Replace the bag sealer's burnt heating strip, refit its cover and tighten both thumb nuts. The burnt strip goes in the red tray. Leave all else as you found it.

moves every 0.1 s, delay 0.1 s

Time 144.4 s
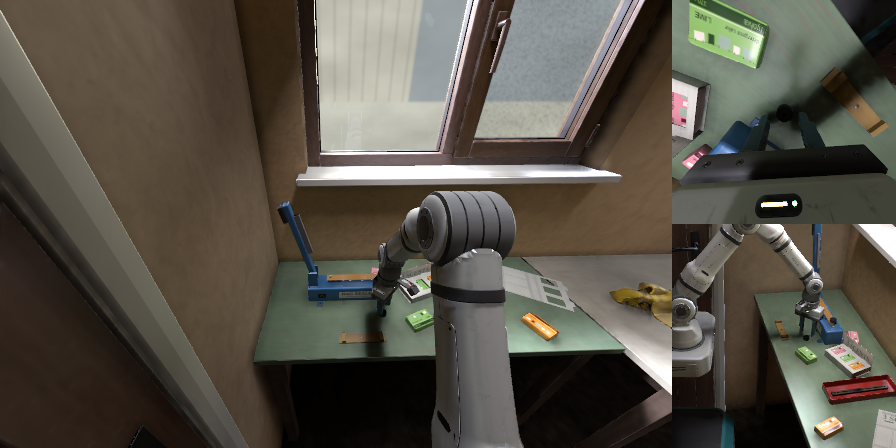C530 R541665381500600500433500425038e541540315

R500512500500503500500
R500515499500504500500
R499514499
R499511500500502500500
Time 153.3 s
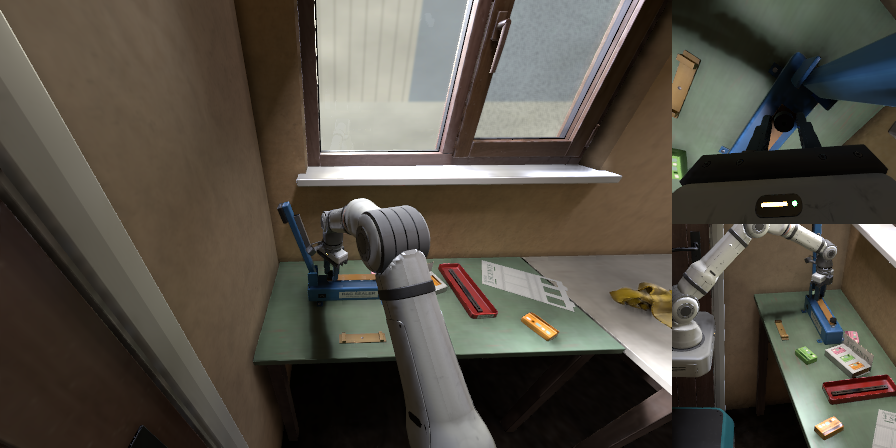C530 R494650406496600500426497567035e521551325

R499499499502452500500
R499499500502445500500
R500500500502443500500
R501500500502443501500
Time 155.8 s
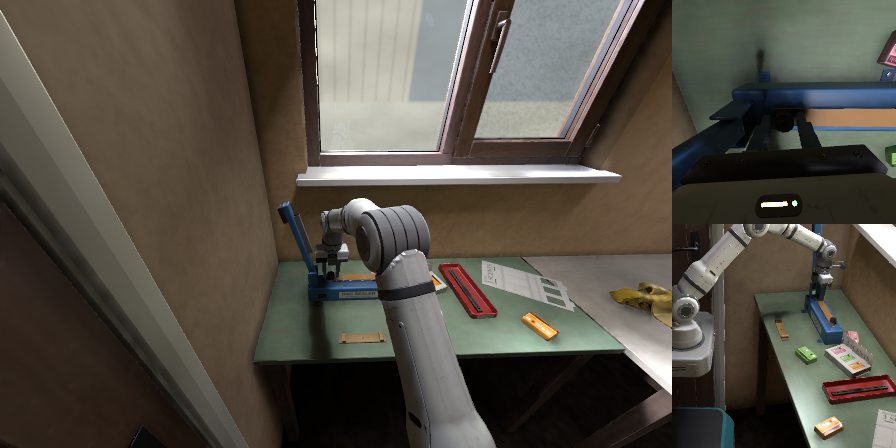C530 R494649406496600500599504510035e521551325

hold
hold
hold
R500500500500502500500
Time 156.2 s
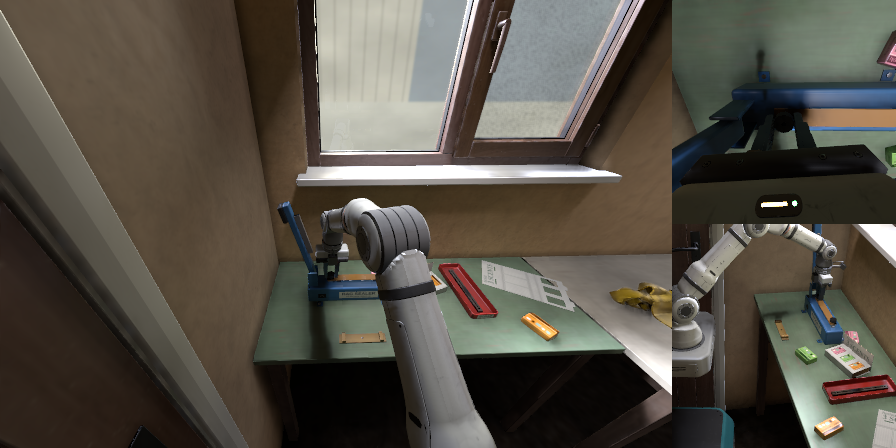C530 R494649406496600500599504510027e521551325

R500500500499514500500
R500500500498529500496
R500500500498544500500
R500500500497552500500
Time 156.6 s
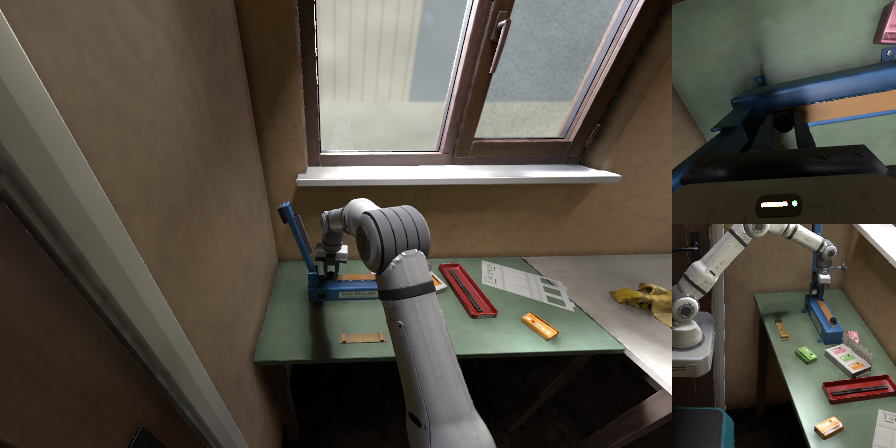C530 R494650406496600500597504475027e521551325

R500500500497556500500
R500500500497557500500
R500500500497557499500
R500500500496557499500
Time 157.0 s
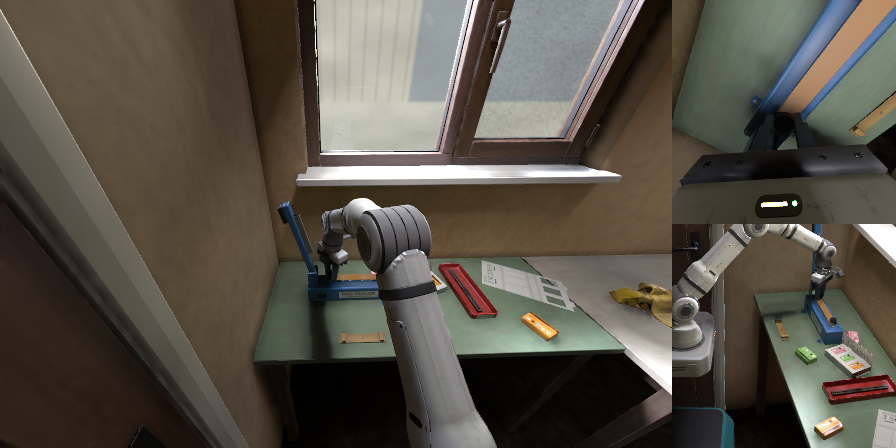C530 R494650406495600501551504414027e521551324

R500500500496558500500
R500499500496558500500
R500499500496557500500
R500499500495557500500
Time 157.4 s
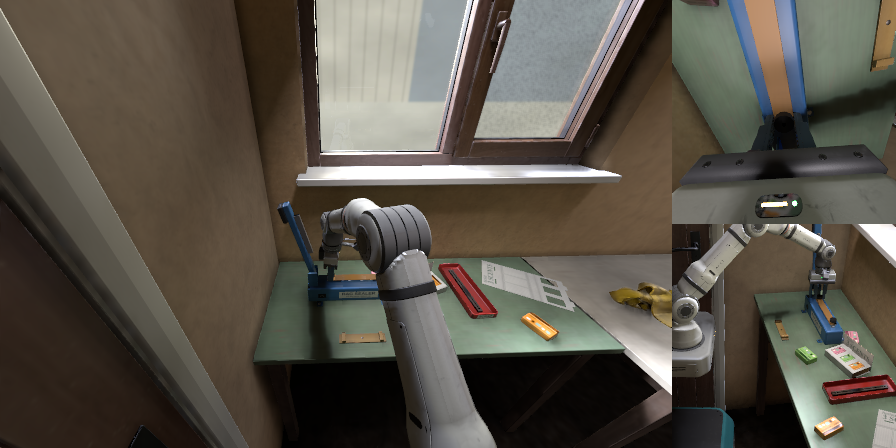C530 R494650406496600502474501404027e521550324

R500499500495557501500
R500499500496558501500
R500499500496558501500
R500499500496557501500
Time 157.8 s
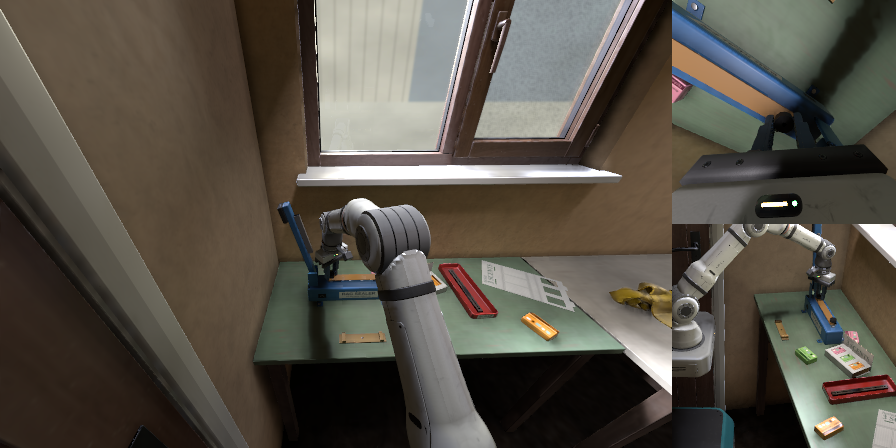C530 R494650406497600501408498461027e521551324

R500499501496557502500
R500499501497557502500
R500499501497558502500
R500499501497557501500
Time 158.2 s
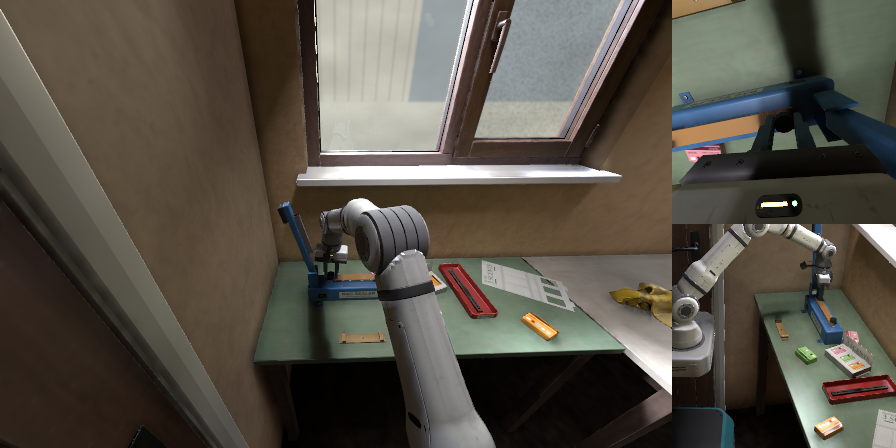C530 R494650406497600500404497528027e521551325

R500499501498550501500
R500499501498540501500
R500499501499524500500
hold
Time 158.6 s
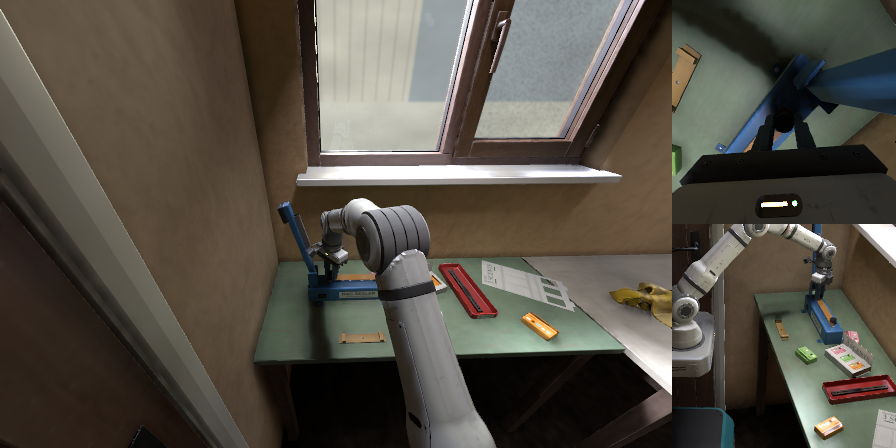C530 R494650406496600501434497575026e521551325

hold
hold
R500499501499499500510
R500499501499499500509
hold
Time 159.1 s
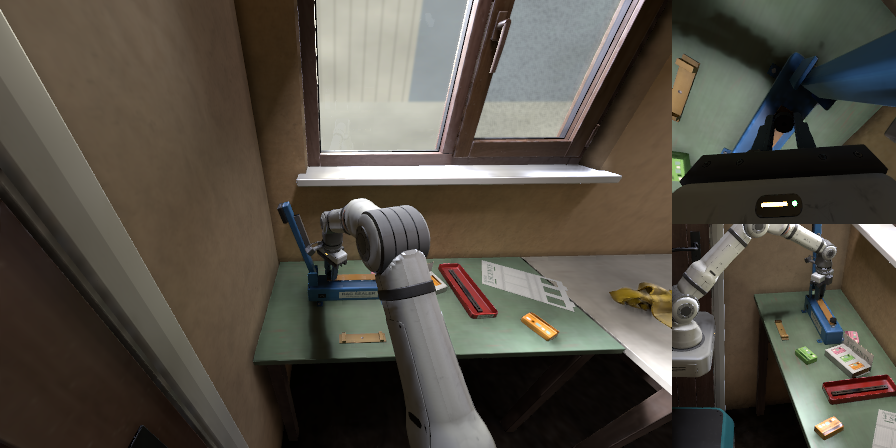C530 R494650406496600500435497576034e521551325

R500500499500500500500
R500500499501492500500
R500500499501479500500
R500500500501463500500
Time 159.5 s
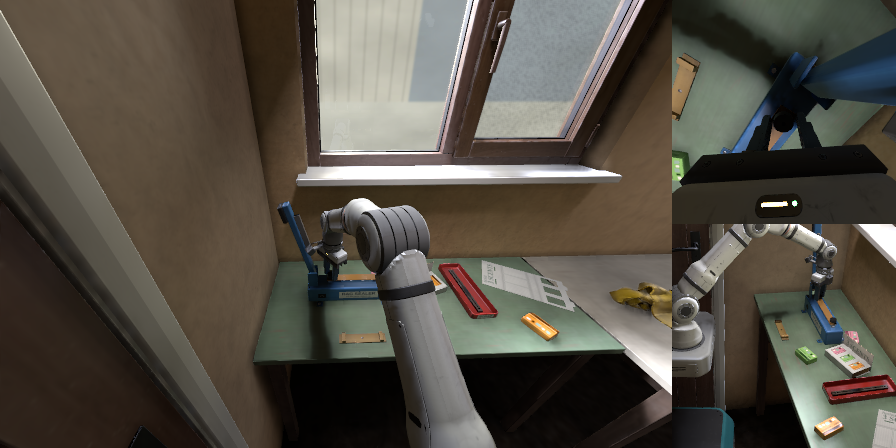C530 R494650406496600500426497567035e521551325

R500500500502452500500
R500500500502445501500
R500499500502443501500
R501499500502443500500
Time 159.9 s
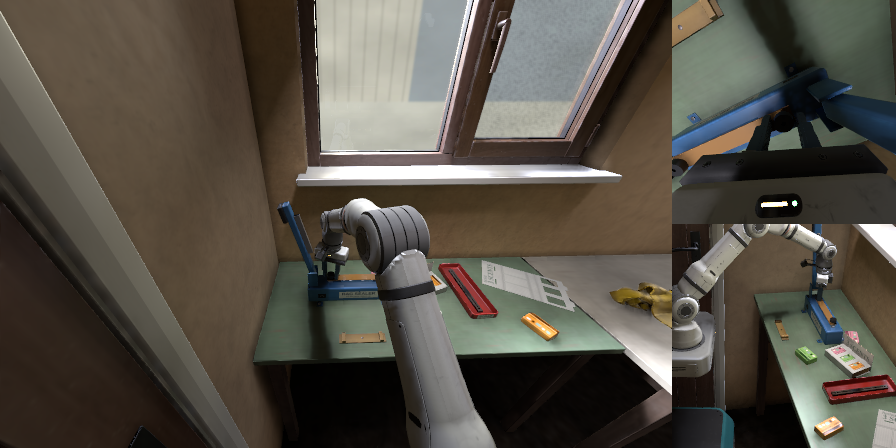C530 R494650406495600500401495512035e521551325

R500500500503443500500
R500500499503443500500
R500500500502443501500
R500499500502443500500
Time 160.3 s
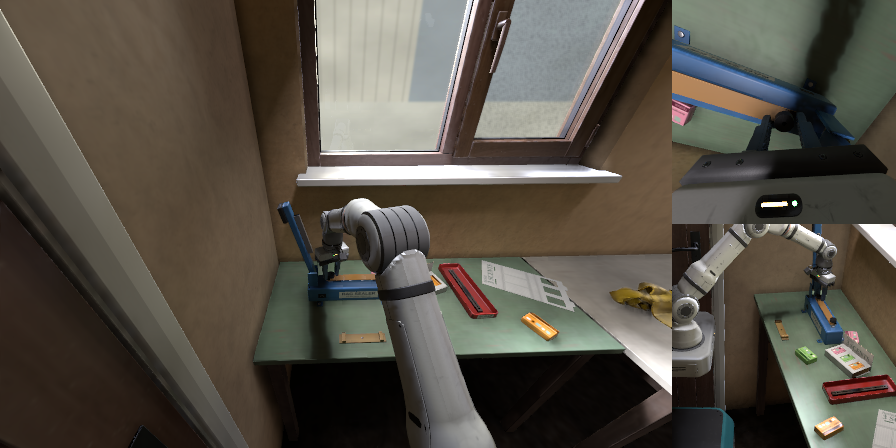C530 R494650406496600500428497430035e521551325

R500500500503442500500
R500500499503442500500
R500500500502443501500
R500499500502443501500
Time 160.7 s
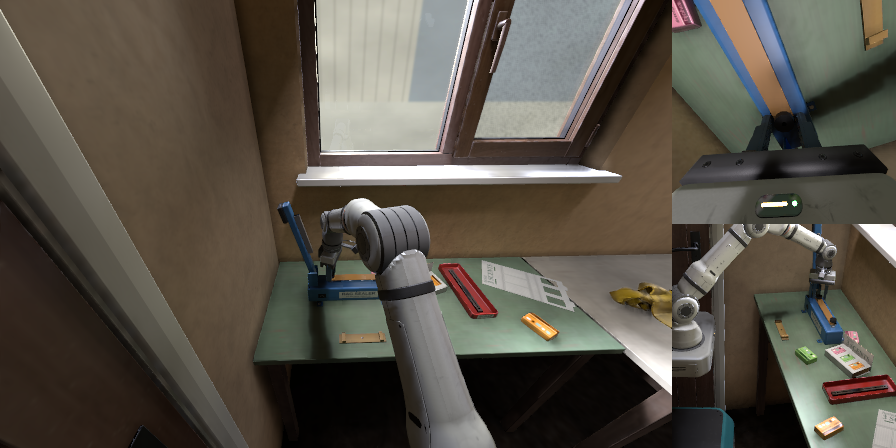C530 R494650406496600500500500400035e521551325

R500500500502443500500
R500499500503443500500
R500500500503443500500
R500500500503443501500
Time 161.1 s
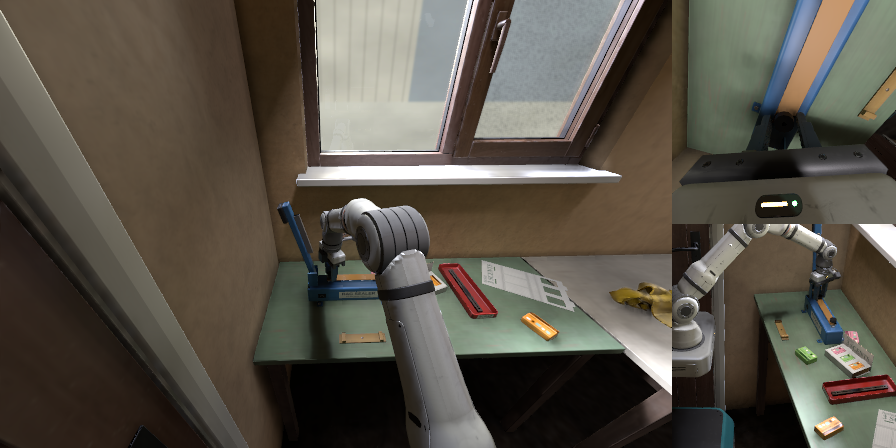C530 R494650406496600500571503430035e521551325

R500500499502442501500
R500499500502447500500
R500500500502454500500
R500500500502468500500
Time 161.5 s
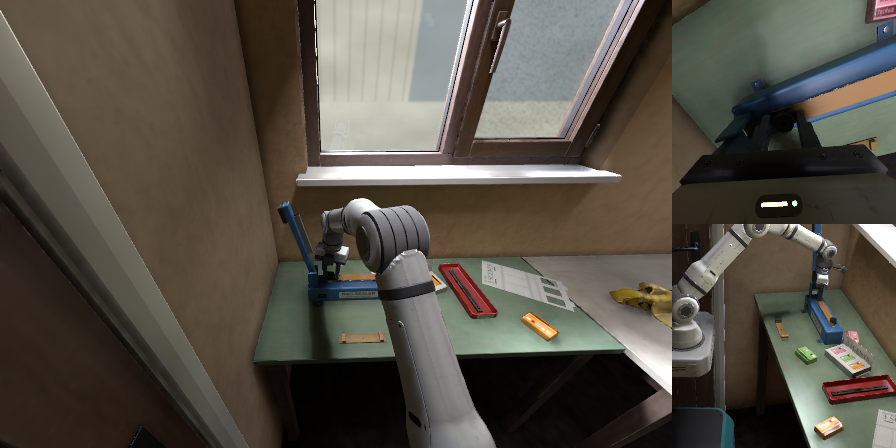C530 R494650406496600500599504488035e521551325

R500500500501484500500
hold
hold
hold
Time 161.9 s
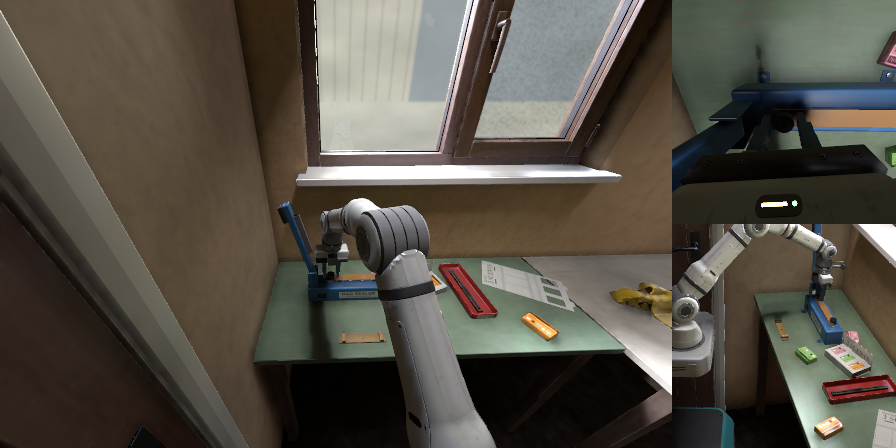C530 R494650406496600500599504510035e521551325

R500500500500500500488
hold
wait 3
R500499499500500500496
R500499499499508500500
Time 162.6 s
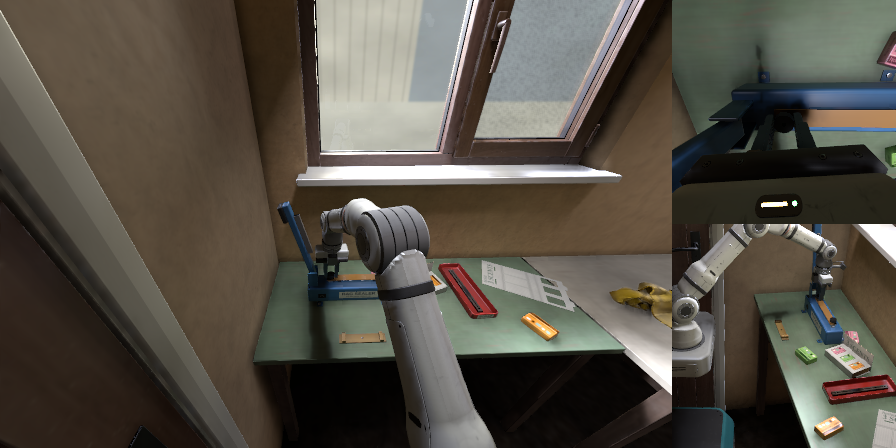C530 R494650406496600500599504510027e521551325

R500499499499522500500
R500499499498537500500
R500499499498548500500
R500499499497554500500
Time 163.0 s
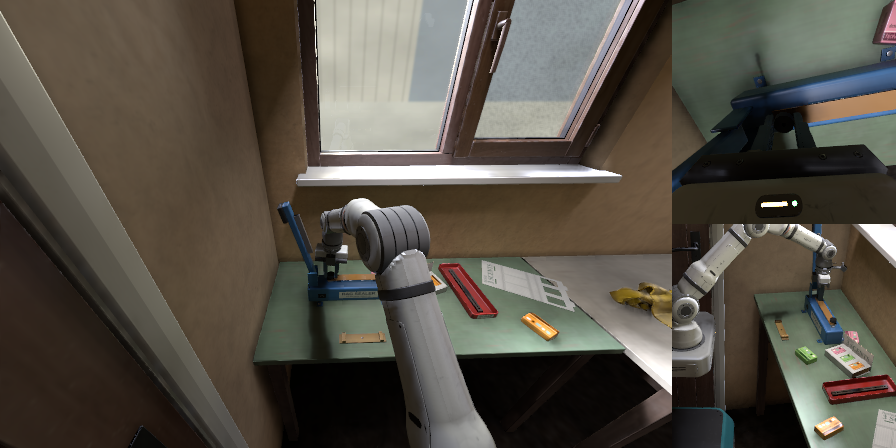C530 R494650406496600501597504475027e521551324

R500499499497557500500
R500499499496557500500
R499499500496557500500
R499499500496557500500
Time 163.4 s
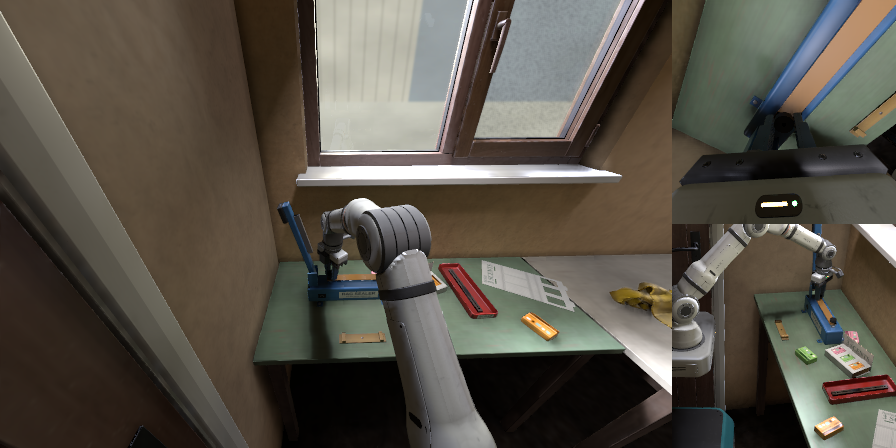C530 R494650406495600501542503409027e521551324

R499499500496558500500
R499499500496558500500
R499499500496557500500
R499499500496557500500
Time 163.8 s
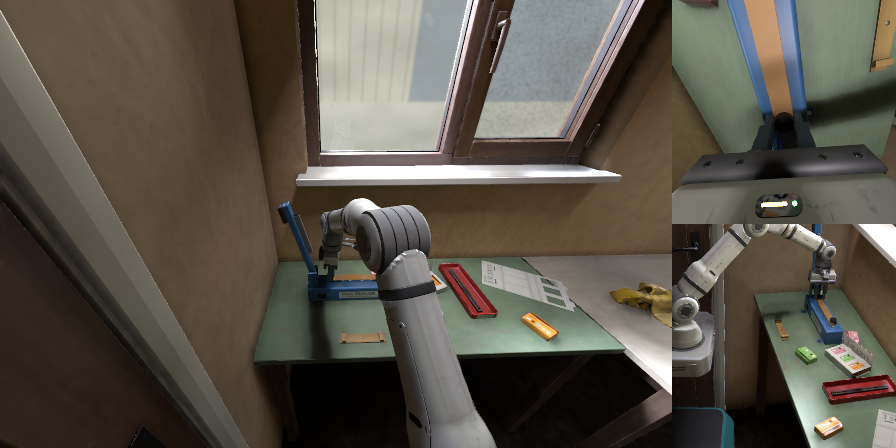C530 R494650406496600501464500407027e521551324

R499499500496557501500
R499499501496558501500
R499499501496558502500
R499499501497557502500
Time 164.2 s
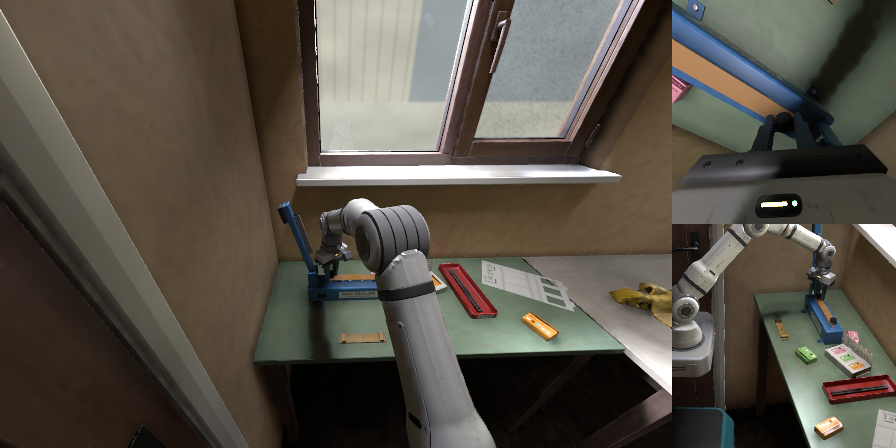C530 R494650406497600501408498461027e520551325

R500499501497557502500
R500499501497557502500
R500499501497558502500
R500499501498554501500
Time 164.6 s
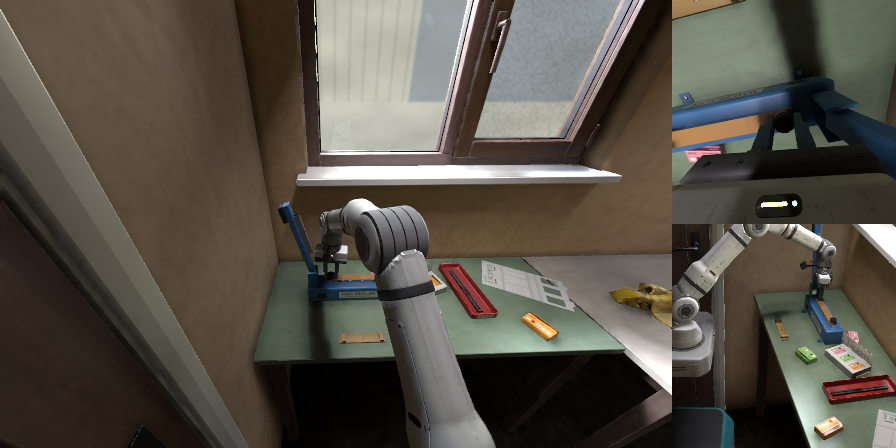C530 R494650405496600500407497538027e521551325

R500499501498546500500
R500499501499532500500
R501499501499516500500
hold
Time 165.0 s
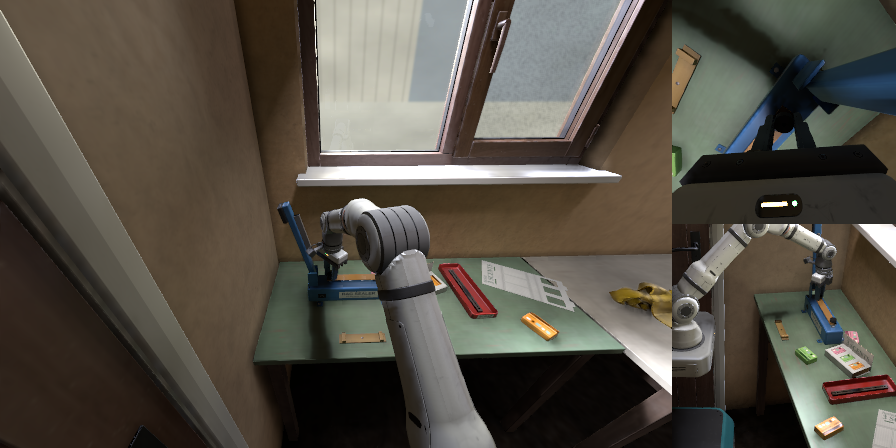C530 R494650406496600501434497575027e521551325

hold
R501499501499500500510
R501499501499500500509
hold
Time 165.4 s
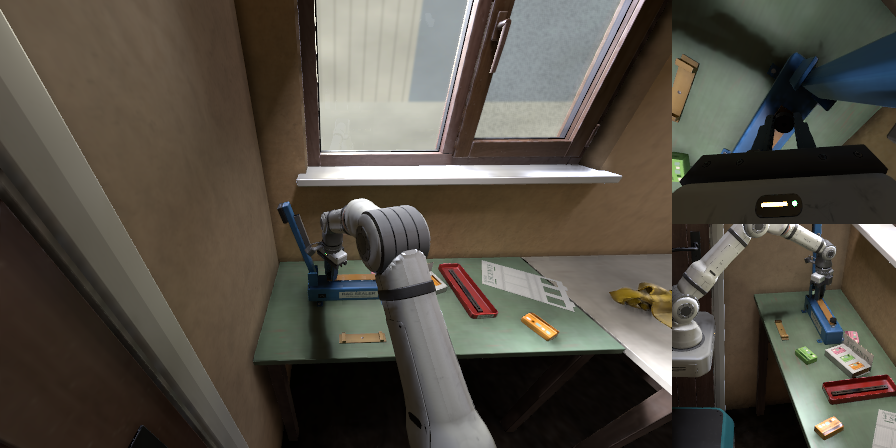C530 R494650406496600501436497577031e521551325

hold
R500500499500497500500
R500500500501485500500
R500500500501471500500
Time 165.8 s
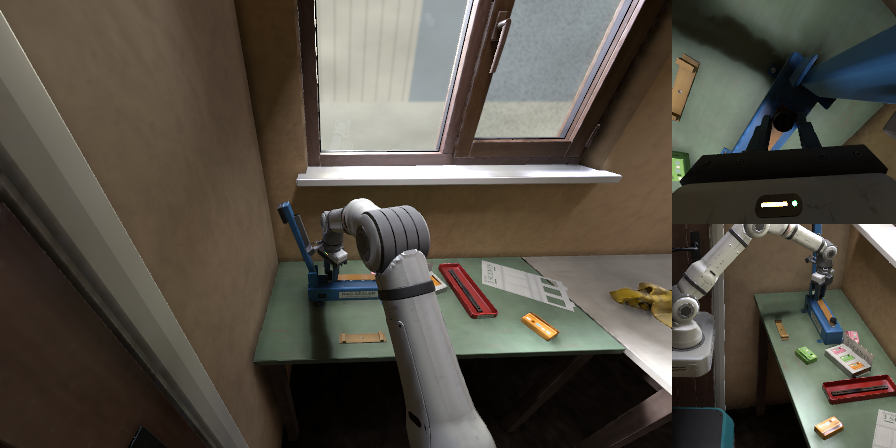C530 R494650406496600500430497571036e521551325

R500500500502457500500
R500500500502448500500
R500499499502443500500
R500499500502442500500
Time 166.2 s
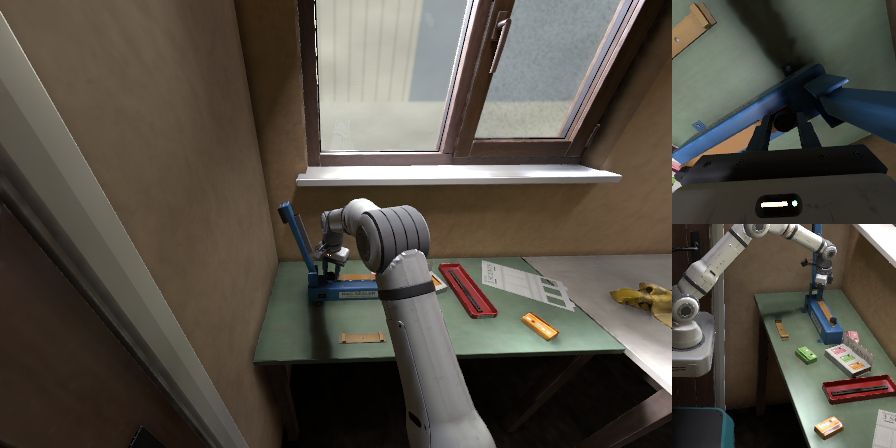C530 R494650406496600500401496512036e521551325

R500500500502443501500
R500500500502443501500
R500500500503443500500
R500499500503443500500
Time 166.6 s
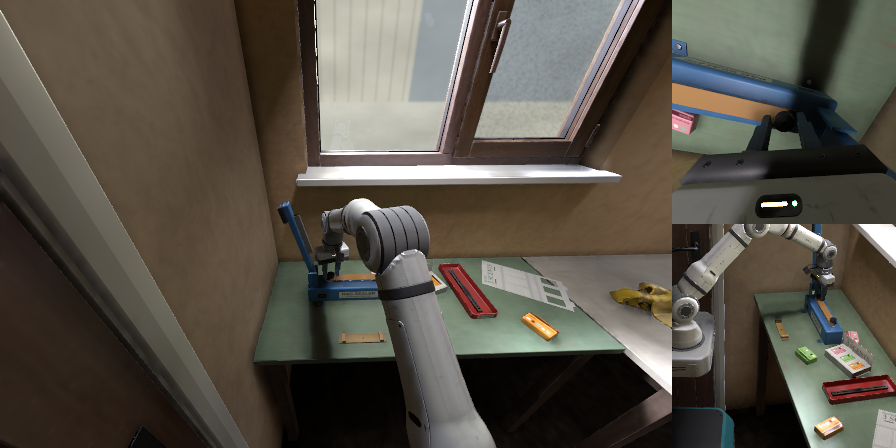C530 R494650406495600500416496446036e521551325

R500499499503443500500
R500500500502443500500
R500500500502442500500
R500500500502442501500
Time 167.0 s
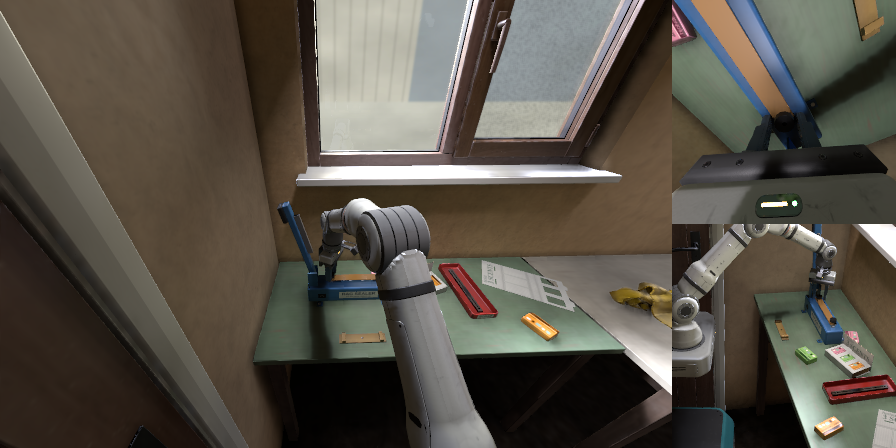C530 R494650406496600500480499402036e521551325

R500500500502443501500
R500500500503443500500
R500500500503443500500
R500499499503443500500
